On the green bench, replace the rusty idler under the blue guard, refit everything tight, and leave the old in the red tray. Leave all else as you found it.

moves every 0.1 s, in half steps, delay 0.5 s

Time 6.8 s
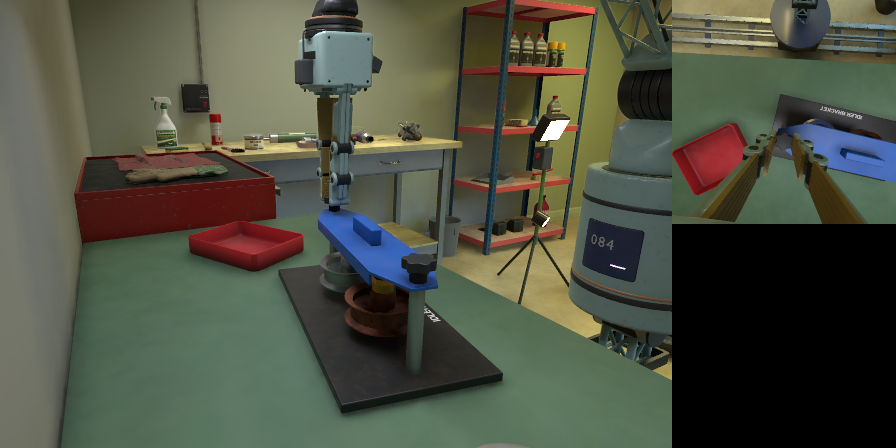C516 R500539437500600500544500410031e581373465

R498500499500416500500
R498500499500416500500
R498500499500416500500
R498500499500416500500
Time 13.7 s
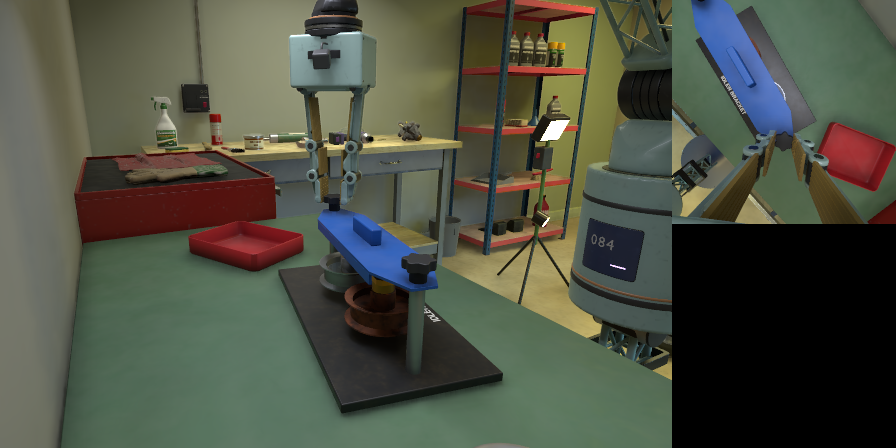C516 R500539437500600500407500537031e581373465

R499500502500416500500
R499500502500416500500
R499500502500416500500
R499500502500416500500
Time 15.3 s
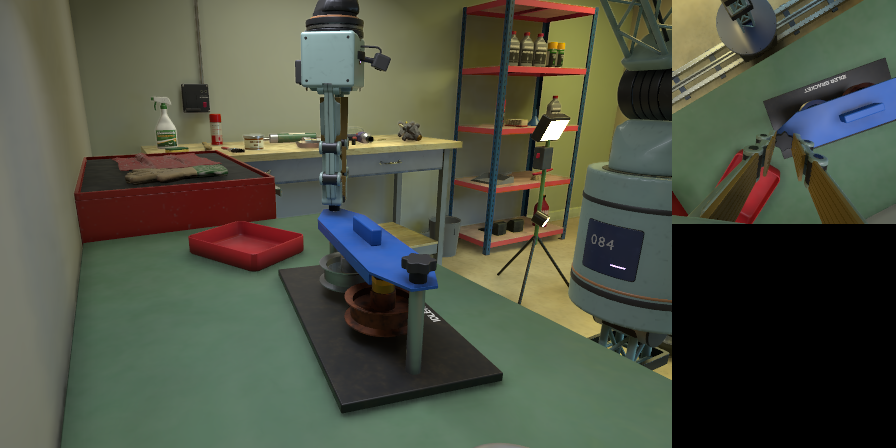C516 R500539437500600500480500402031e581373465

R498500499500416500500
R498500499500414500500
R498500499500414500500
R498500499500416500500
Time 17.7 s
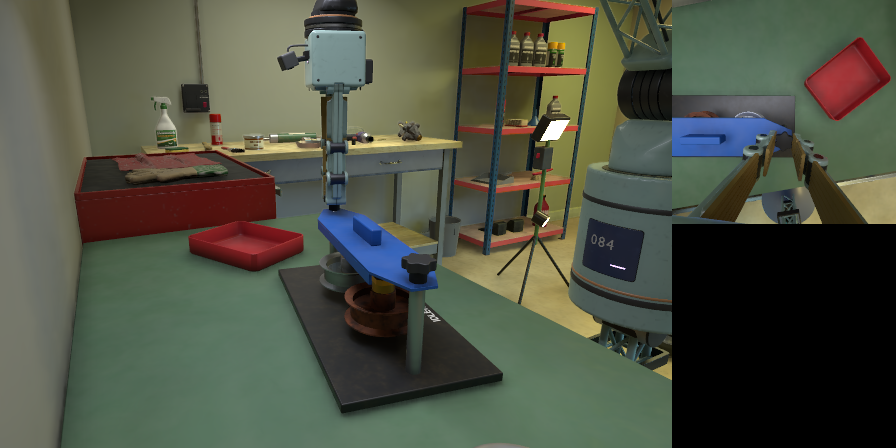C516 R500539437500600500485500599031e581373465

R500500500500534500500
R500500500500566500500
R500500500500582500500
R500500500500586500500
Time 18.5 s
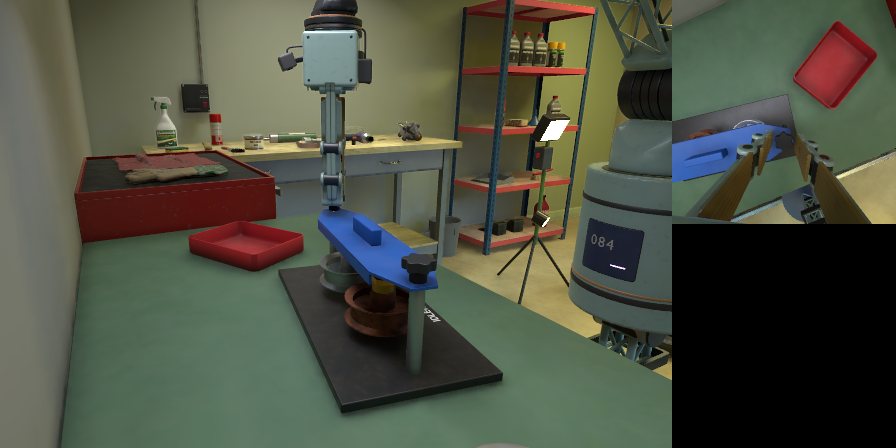C516 R500539437500600500517500599044e581373465

R500500500500584500500
R500500500500586500500
R500500500500586500500
R500500500500584500500
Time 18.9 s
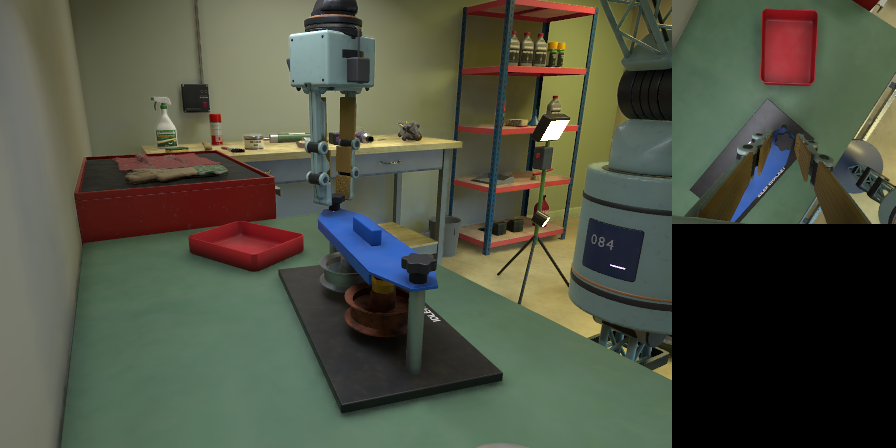C516 R500539437500600500571500570044e581373465

R500500500500584500500
R501500498500584500500
R501500498500584500500
R500500500500584500500
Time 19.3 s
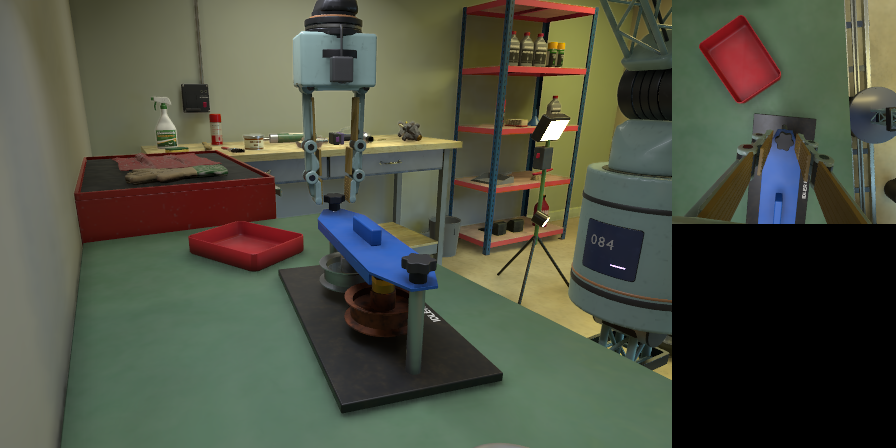C516 R500539437500600500597500523044e581373466

R499500502500584500500
R500500500500586500500
R500500500500586500500
R500500500500584500500
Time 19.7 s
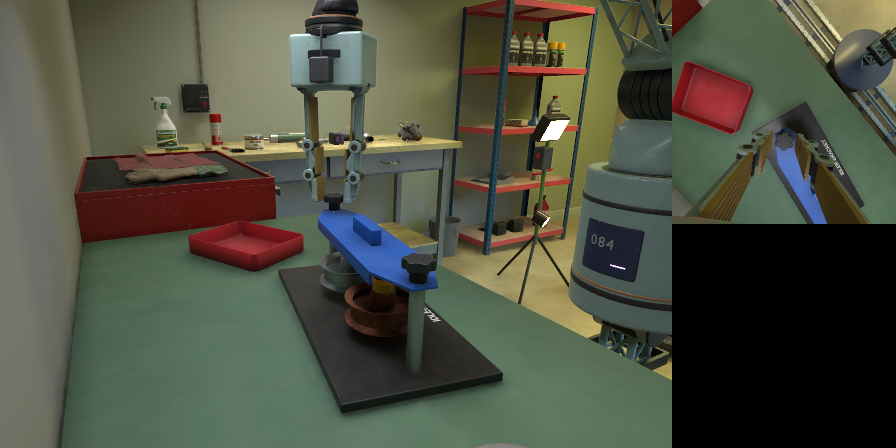C516 R500539437500600500590500456044e581373465

R500500500500584500500
R500500500500584500500
R500500500500584500500
R500500500500584500500
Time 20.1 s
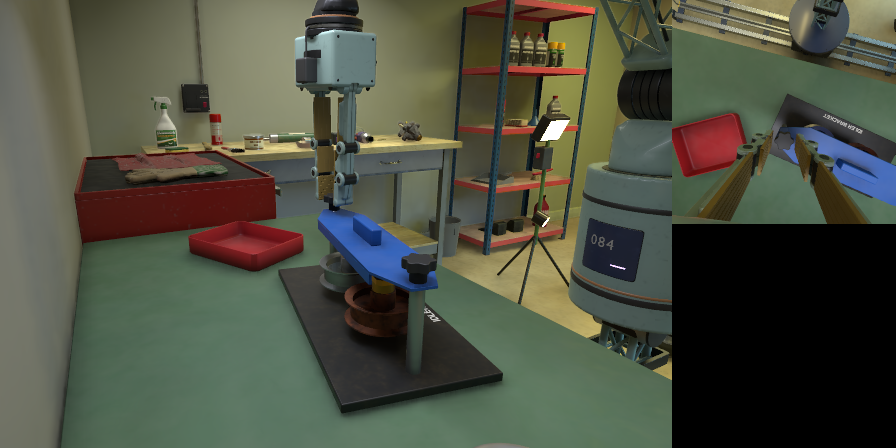C516 R500539437500600500547500412044e581373465

R500500500500586500500
R500500500500586500500
R500500500498584499500
R500500500500584500500
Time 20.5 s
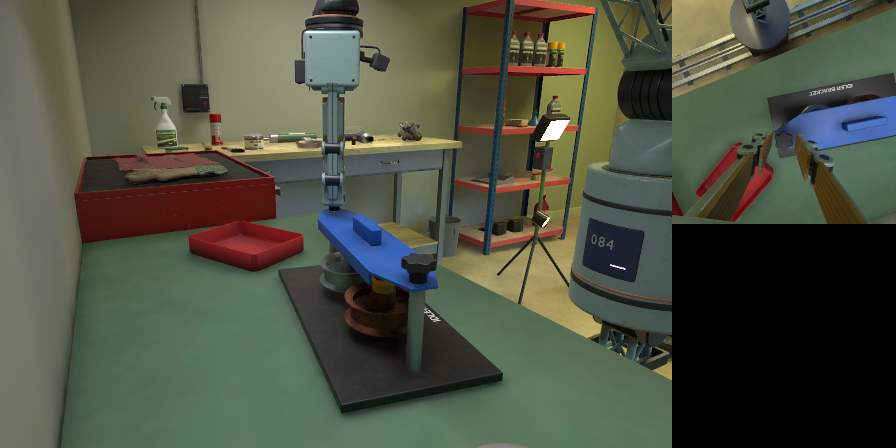C516 R500539437500600500487500401044e581373465

R500500500500584500500
R501500498500584500500
R500500500500584500500
R500500500500584500500
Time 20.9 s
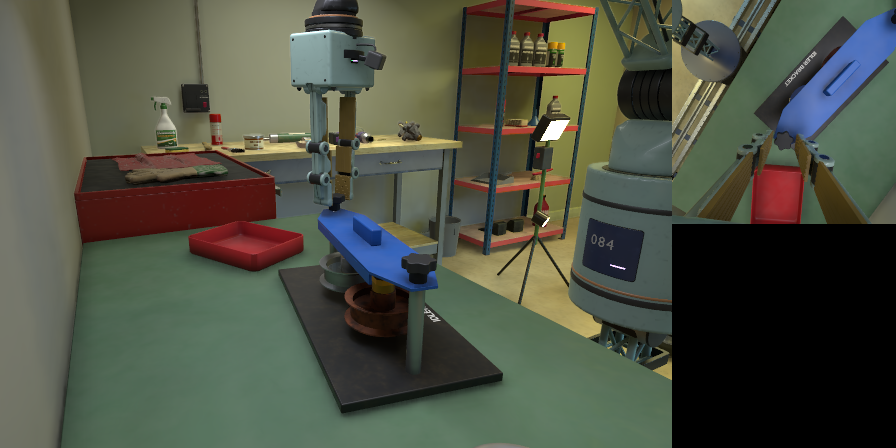C516 R500539437500600500432500427044e581373465

R500500500500586500500
R500500500500574500460
R500500500500544500460
R500500500500514500460
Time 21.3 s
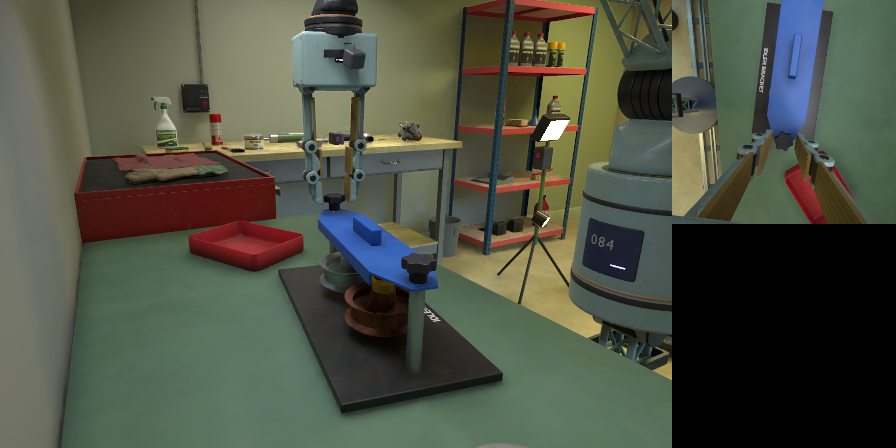C516 R500539437500600500402500480044e581373465

hold
R500500500500500500466
hold
hold
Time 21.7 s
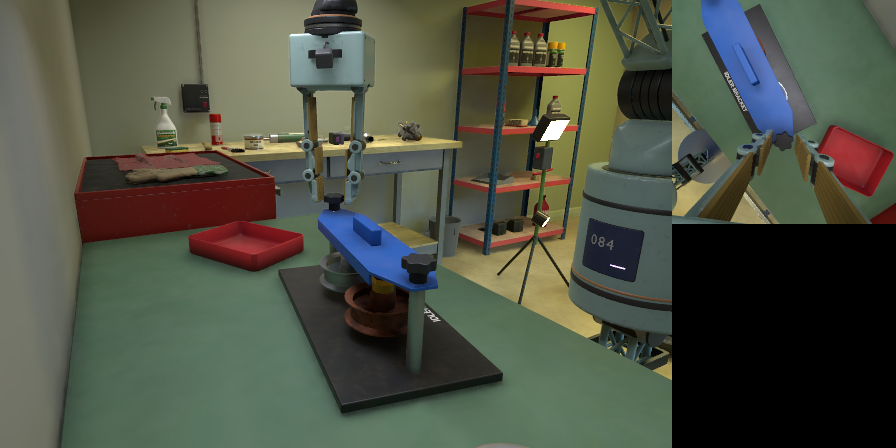C516 R500539437500600500406500535044e581373465

hold
R500500500500490500500
R500500500500458500500
R500500500500428500500
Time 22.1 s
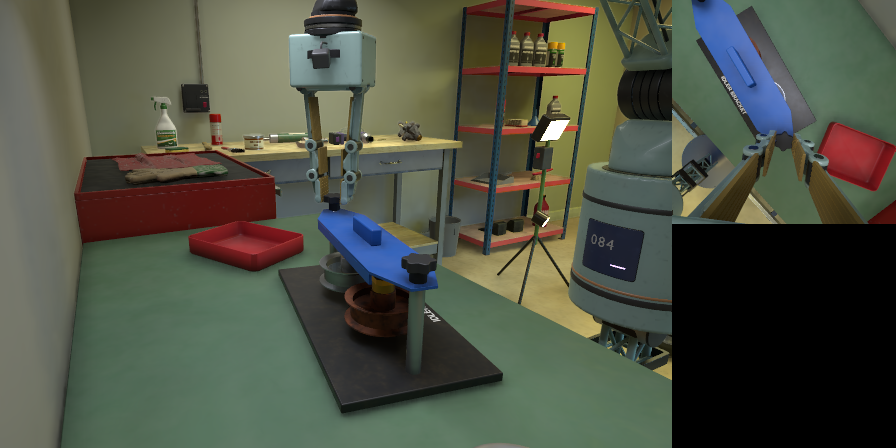C516 R500539437500600500407500537031e581373465

R500500500500416500500
R499500502500416500500
R499500502500416500500
R499500502500416500500
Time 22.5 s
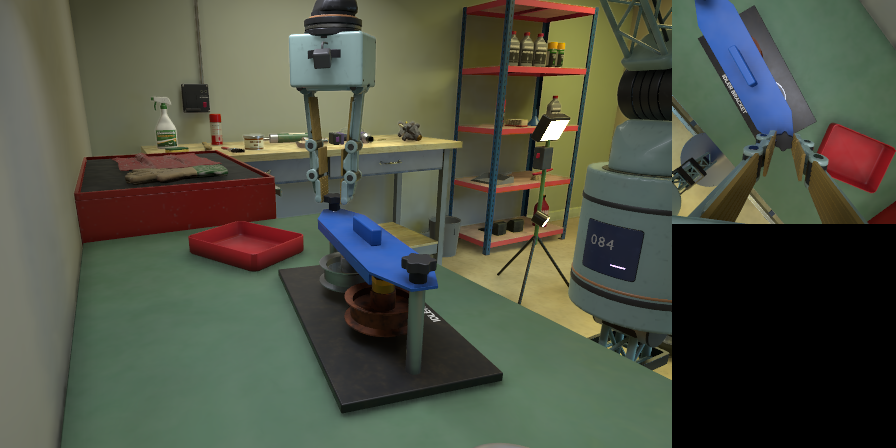C516 R500539437500600500406500535031e581373465

R500500500500416500500
R498500499500414500500
R498500499500414500500
R497500501500416500500
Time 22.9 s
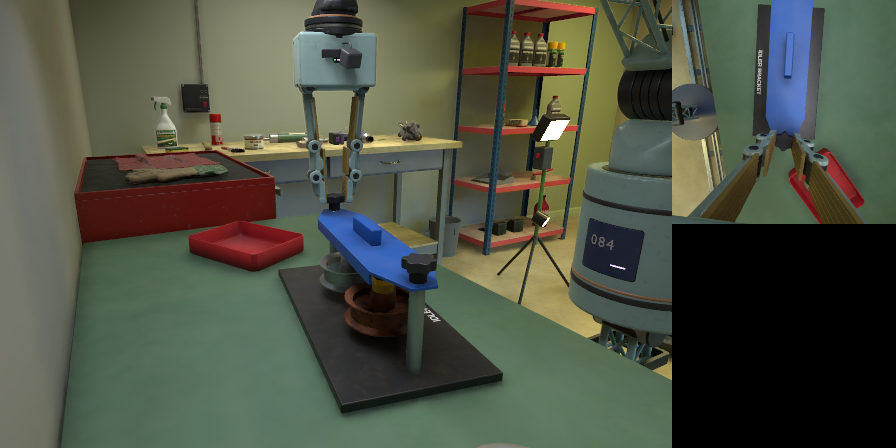C516 R500539437500600500404500472031e581373465

R497500501500416500500
R497500501500416500500
R498500499500416500500
R498500499500414500500
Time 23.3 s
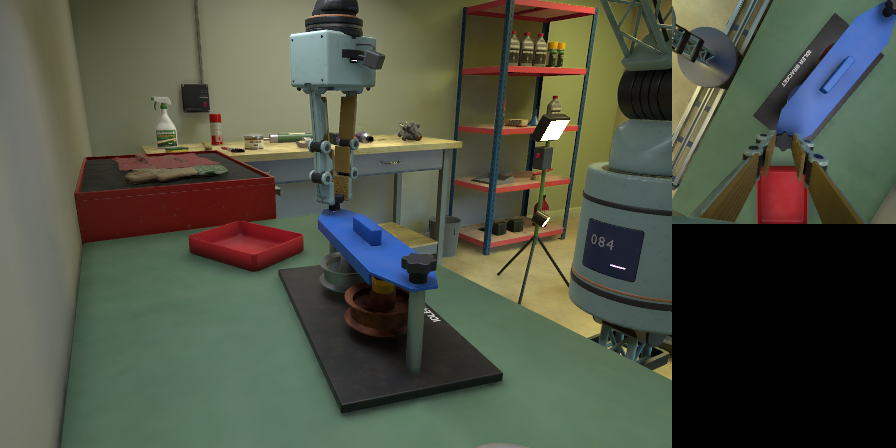C516 R500539437500600500438500421031e581373465

R498500499500414500500
R498500499500416500500
R498500499500416500500
R498500499500416500500
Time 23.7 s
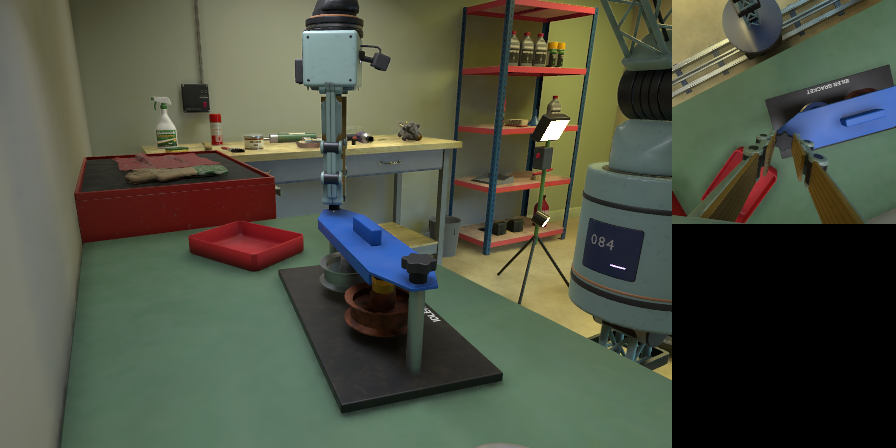C516 R500539437500600500495500400031e581373465

R498500499500416500500
R498500499500416500500
R498500499500414500500
R498500499500414500500
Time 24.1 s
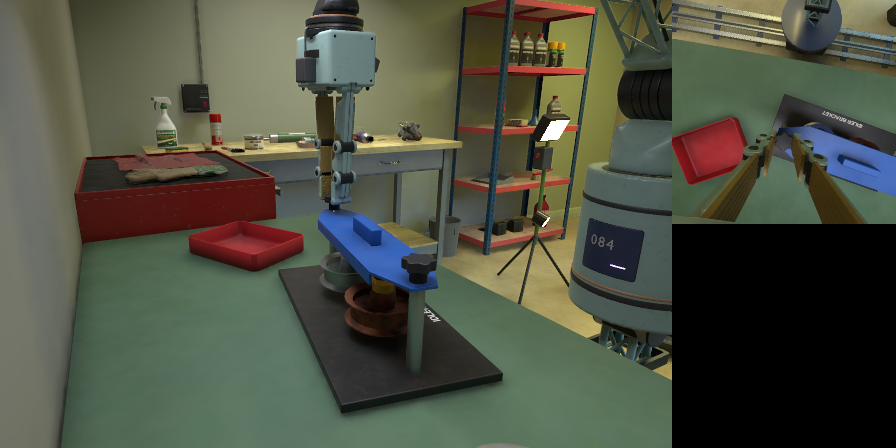C516 R500539437500600500554500416031e581373465

R498500499500414500500
R498500499500416500500
R498500499500416500500
R498500499500416500500
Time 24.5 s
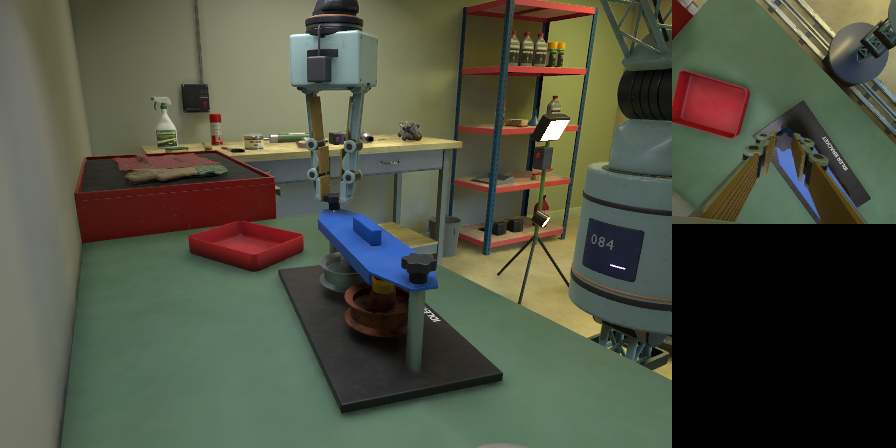C516 R500539437500600500589500455031e581373466

R499500497500416500500
R501500498500416500500
R500500500500416500500
R500498500500414500500
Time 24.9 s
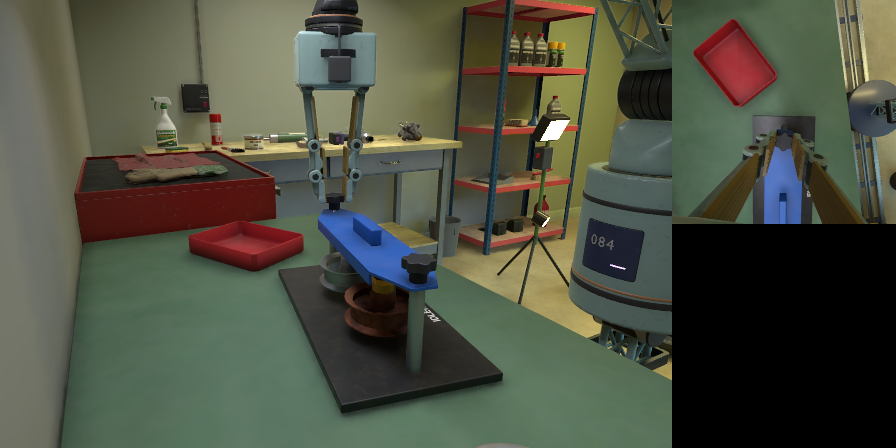C516 R500539437500600500597500523031e581373466

R500498500500414500500
R500496500500414500500
R500496500500416500500
R500496500500432500500
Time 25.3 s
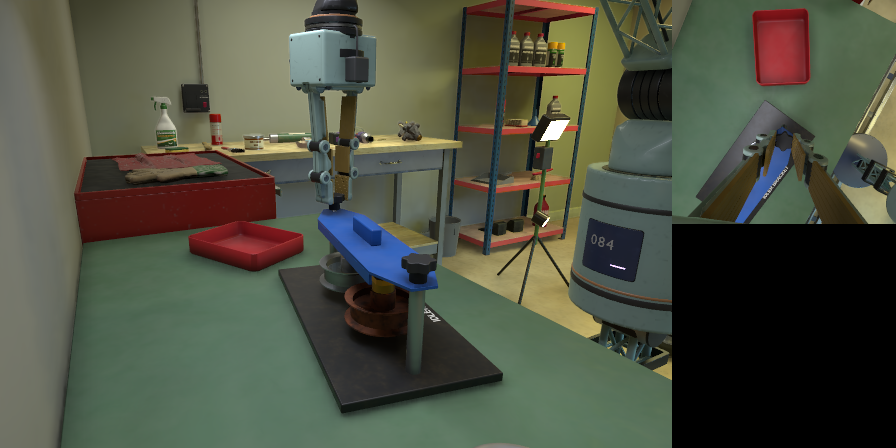C516 R500539437500600500566500575031e581373466

R500496500500464500500
hold
R500496500500498500500
hold
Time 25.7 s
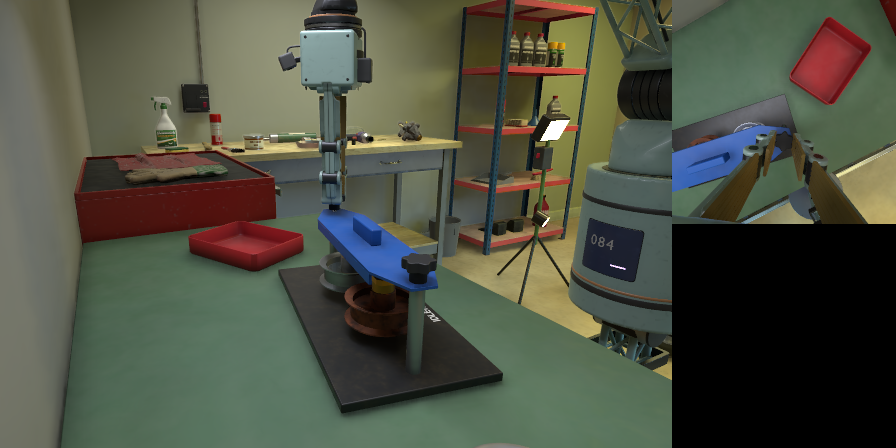C516 R500539437500600500509500600031e581373466

hold
R500496500500502500513
hold
hold
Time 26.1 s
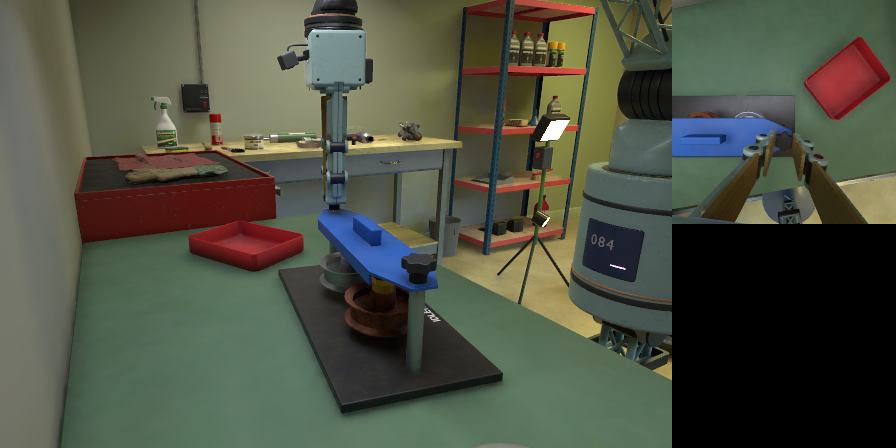C516 R500539437500600500486500599031e581373465

hold
R500500500
hold
R500500500500514500500
R500504500500546500500
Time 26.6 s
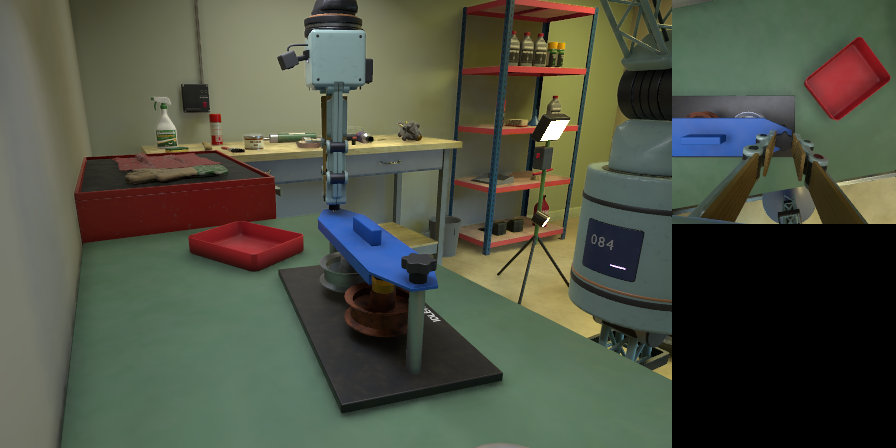C516 R500539437500600500486500599034e581373466

R500504500500574500500
R500504500500584500500
R500502500500586500500
R500500500500586500500
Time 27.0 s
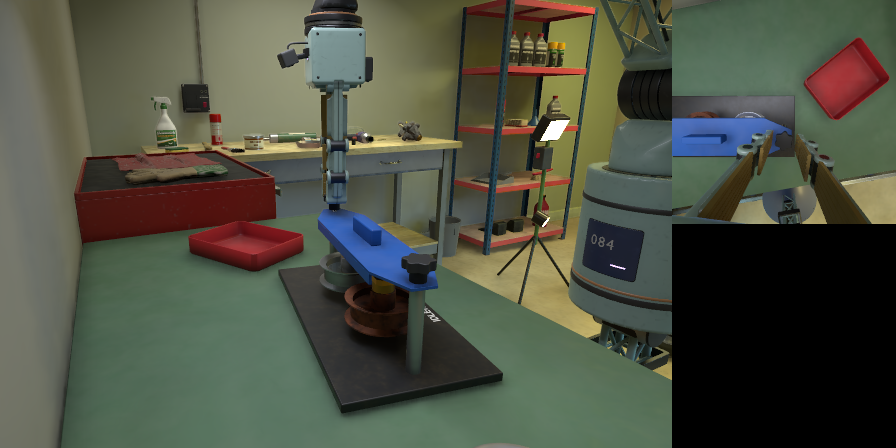C516 R500538437500600500487500599044e581373466

R500500500500586500500
R502500501500584500500
R500500500500584500500
R500500500500584500500
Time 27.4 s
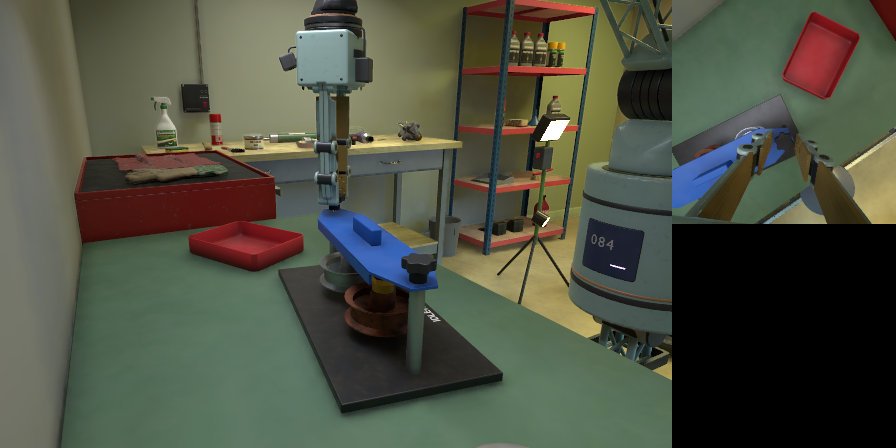C516 R500539437500600500537500593044e581373466

R500500500500584500500
R500500500500586500500
R500498500500584500500
R500500500500586500500
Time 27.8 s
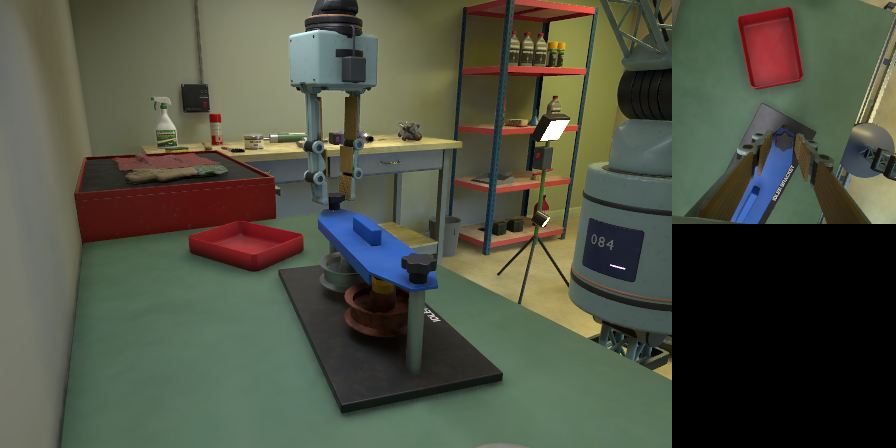C516 R500539437500600500585500553044e581373466

R500500500500584500500
R500500500501584498500
R501500498500584500500
R500500500500586500500
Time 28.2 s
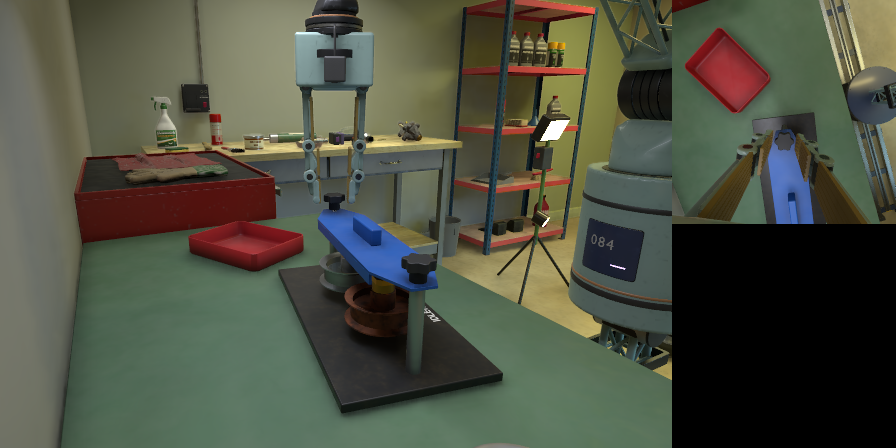C516 R500539437500600500600500494044e581373466

R500500500500584500500
R500500500500584500500
R500502500500584500500
R500500500500584500500
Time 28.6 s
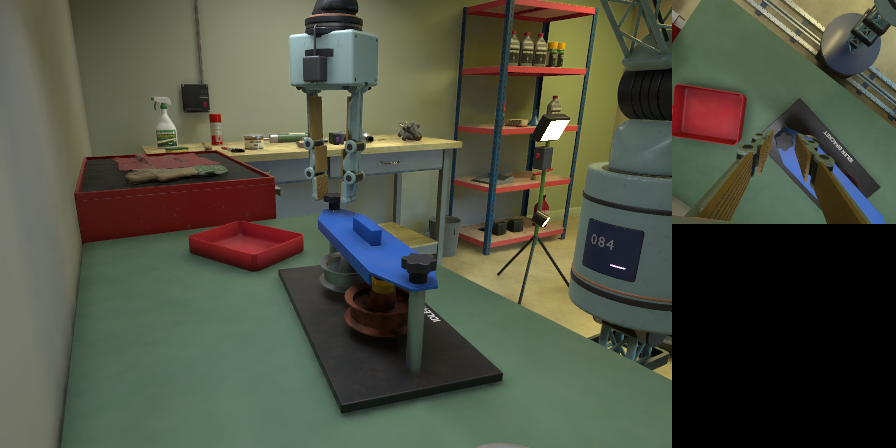C516 R500539437500600500578500437044e581373465

R500500500500584500500
R500500500500586500500
R500500500500586500500
R500500500500584500500
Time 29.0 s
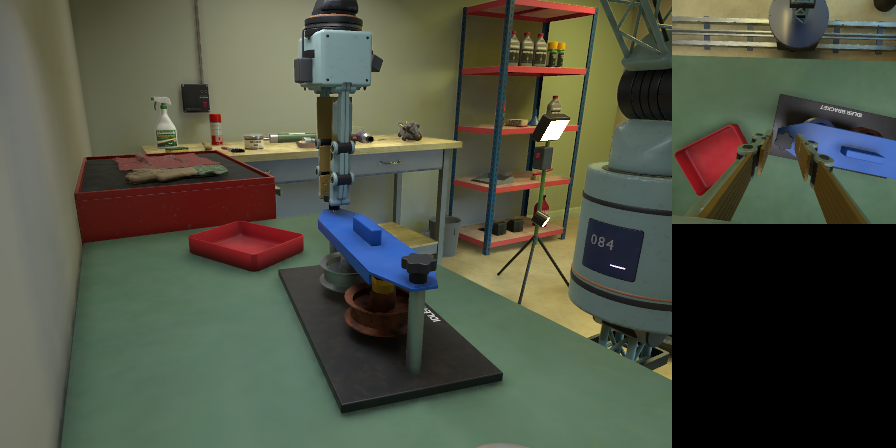C516 R500539437500600500527500404044e581373465

R500500500500584500500
R500498500500584500500
R500500500500584500500
R500500500500584500500
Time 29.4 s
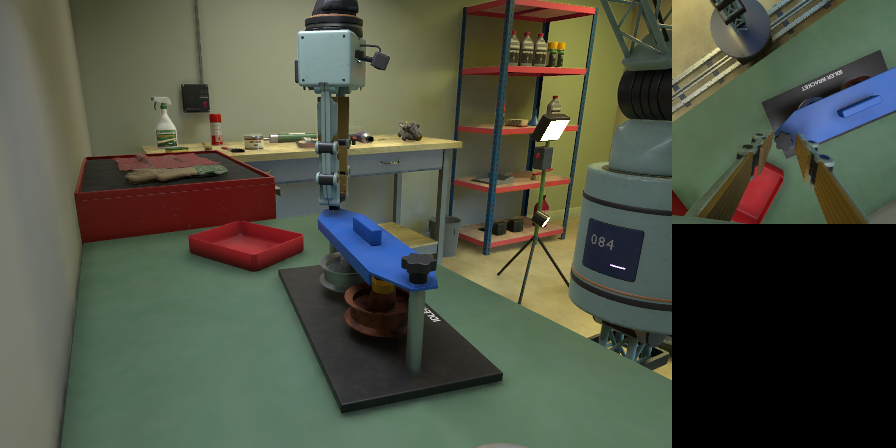C516 R500539437500600500473500404044e581373465

R500500500500584500500
R500500500500586500500
R500500500499586502500
R500500500499584502460
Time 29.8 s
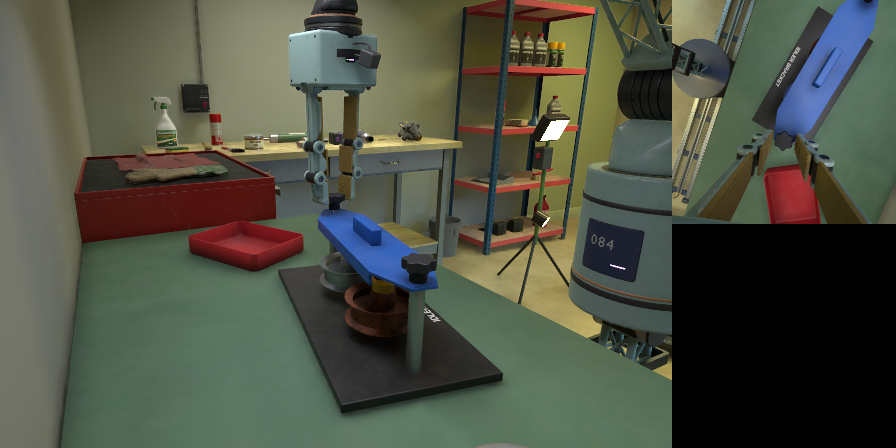C516 R500539437500600500418500443044e581373465

R500500500500562500460
R500500500500530500460
R500500500500506500460
R500498500500500500467
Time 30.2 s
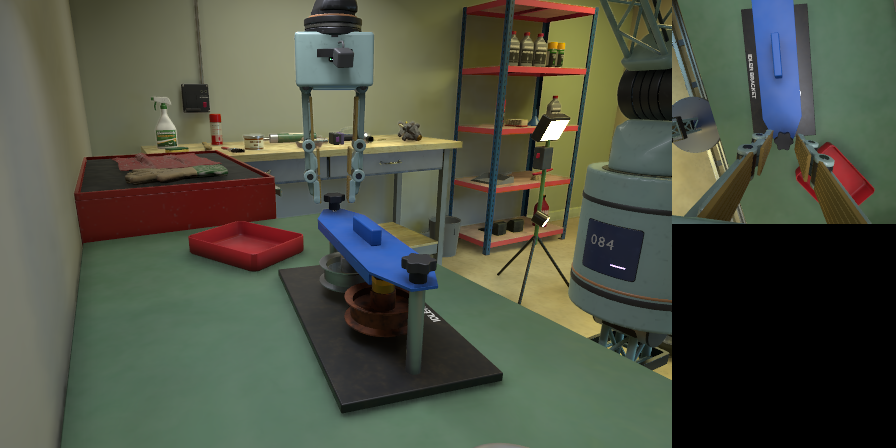C516 R500539437500600500400500494044e581373465

hold
R500498500500498500500
R500498500500476500500
R500498500500444500500
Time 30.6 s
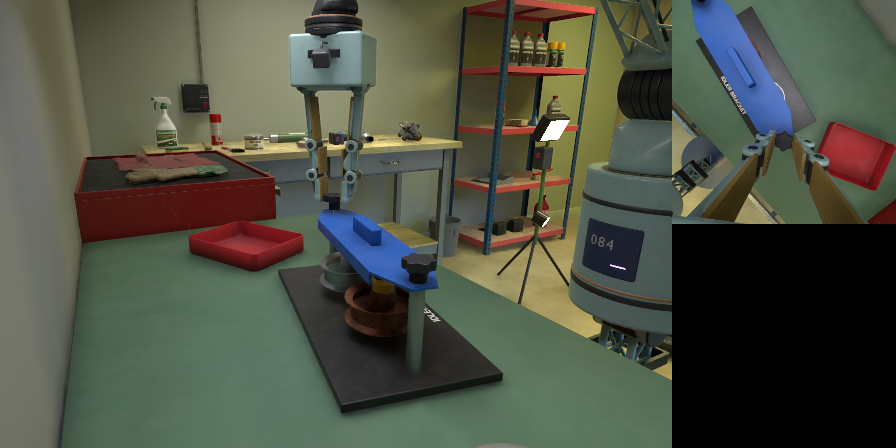C516 R500539437500600500407500538032e581373465

R500498500500422500500
R499498502500416500500
R499498502500416500500
R499498502500414500500
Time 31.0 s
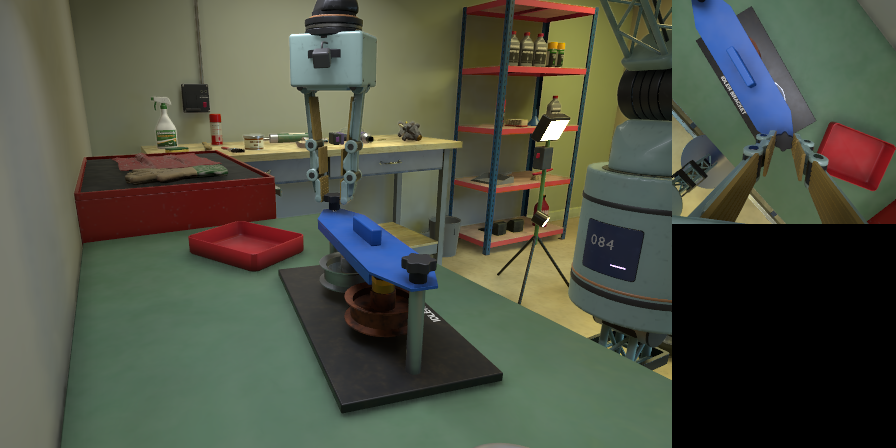C516 R500539437500600500407500536031e581373465

R500498500500414500500
R498498499500416500500
R498498499500416500500
R497498501500414500500
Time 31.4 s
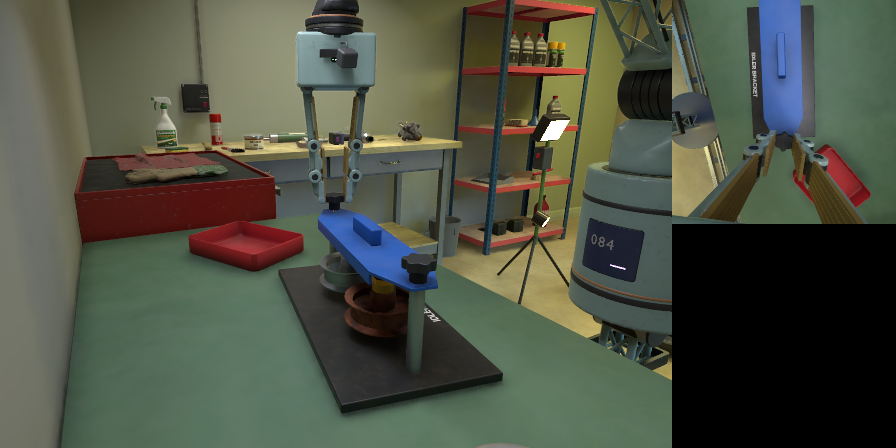C516 R500539437500600500402500481031e581373465

R497498501500414500500
R498498499500414500500
R498498499500416500500
R498498499500416500500
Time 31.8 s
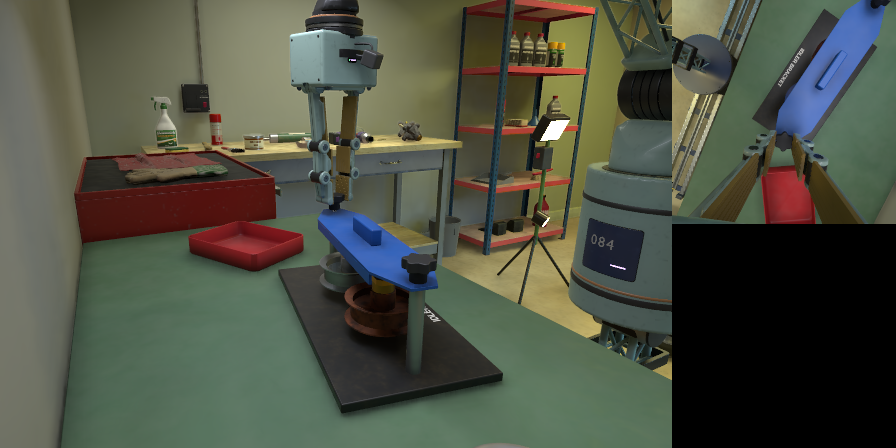C516 R500539437500600500426500433031e581373465

R498496499500414500500
R498496499500414500500
R498494499500416500500
R498494499502442501500
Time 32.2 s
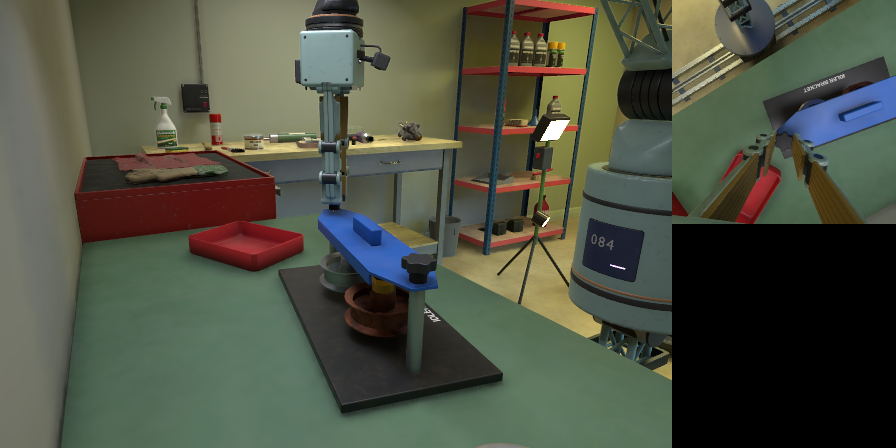C516 R500539437500600500487500401031e581373465

hold
R498496499500496500500
hold
hold
